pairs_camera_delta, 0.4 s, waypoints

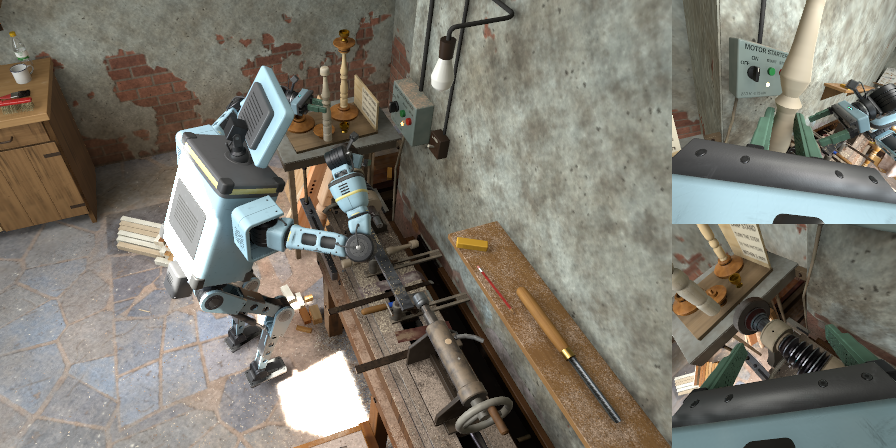R 65 -241 1952, 28 -11 95, 94 25 -25, 110. L -40 -444 2005, 92 27 -28, -39 68 -62, 27. Base. Camera 2450, -1 -69 -72

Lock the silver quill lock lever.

R: position x=+1 y=+1 z=+0 rotation rx=+0.0 ry=+0.1 rz=+0.3 | L: position x=+1 y=+0 z=+0 rotation rx=-0.1 ry=+0.1 rz=-0.1 grip=-27 | base forward=+5 left=+63 turn_left=+2.6
